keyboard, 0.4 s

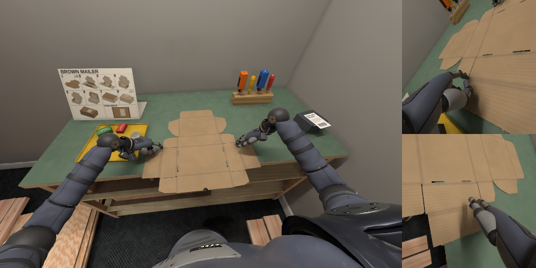R 272 561 384, 32 91 -26, -70 41 58, 30, tips 56 104 74, 27 143 97, 3 154 102, -18 145 97, -40 121 88. L -260 587 376, 1 100 1, -63 1 -78, 0, tips 33 -78 94, 29 -111 119, 6 -40 64, -10 -38 59, -22 -38 55. Base. Head -13 49. Camera 1474, 0 75 66, 100 0 0

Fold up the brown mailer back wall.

R> d19 r7 w39 i8 q5 j11 x1 middle -2 0 -1 L> d21 r29 s27 k2 e2 index 0 0 1
